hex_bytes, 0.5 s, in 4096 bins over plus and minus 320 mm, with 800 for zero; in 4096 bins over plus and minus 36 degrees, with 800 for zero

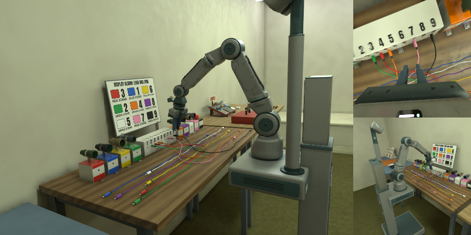R -21 317 1401, -18 97 18, 72 0 70, 20. Base. Camera 440, -1 18 98, 100 5 0

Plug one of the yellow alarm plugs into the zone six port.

7DAB5B8066C5800CA9D09800800800
